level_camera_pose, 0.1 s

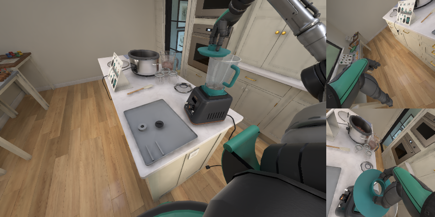R 239 108 563, 0 100 -1, 1 1 100, 47, tips 15 16 124, 24 78 125, 6 77 125, -10 42 56, -22 42 51. L -552 159 60, 0 100 0, 50 0 -87, 96, tips 15 12 123, 21 -106 124, 4 -106 125, -13 -107 122, -28 -104 102. Base. Head -30 40. Camera 534, 1 65 76, 100 -1 0
R560527391500600499501501600047t500500500i500500500m500500500r500500500l500500500 L362540265500600500550500413096t500500500i500500500m500500500r500500500l500500500 B500500500 E500500

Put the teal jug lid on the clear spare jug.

R571526394500600499502501600032t504537489i498480496m500483495l501499501
